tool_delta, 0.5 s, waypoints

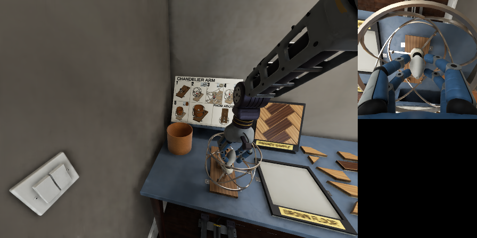R 205 391 360, -1 100 0, -100 -1 8, 28, tips 19 -22 147, 18 22 147, -18 22 146, -18 -22 147. Base. Camera 589, 0 53 85, 100 0 0

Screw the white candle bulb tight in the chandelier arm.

R500500500500500373499i500500500m500500500r500500500
